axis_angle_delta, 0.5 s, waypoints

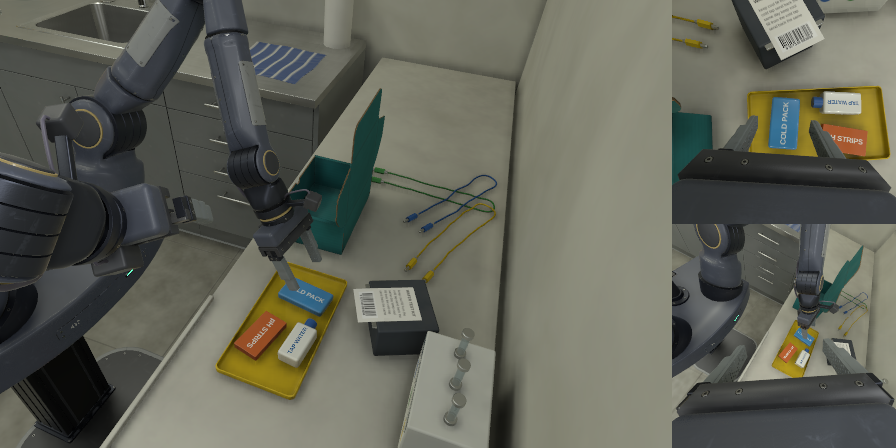R 400 -73 364, -18 71 -68, 83 48 28, 110. L 478 181 83, 45 -5 -89, -12 -99 -1, 74. Base. Camera 714 -368 720, -23 72 -66, 93 36 6

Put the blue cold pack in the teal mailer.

right position: 0.0 0.0 0.0; rotation: 0.09 -1.00 -0.01 0.1
left position: 1.5 -0.4 -6.1
base: 0.0 0.0 0.0
